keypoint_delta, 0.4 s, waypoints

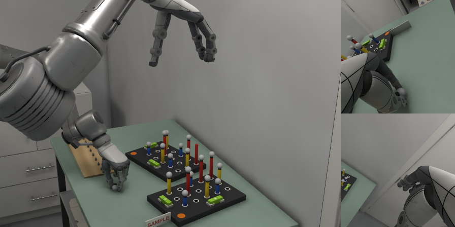R 18 228 940, 0 100 0, 92 0 40, 104, tips 9 -10 133, 25 112 135, 7 113 135, -11 113 131. L -188 775 1343, 0 100 1, -85 0 53, 5, tips 16 -35 134, 17 -64 136, 7 -49 68, -11 -46 60. Base. Camera 792, 0 36 93, 100 0 0

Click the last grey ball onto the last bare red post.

R500500500 L522506536465489434457489438t501488497i501512496m500501500r500500500 B500500500
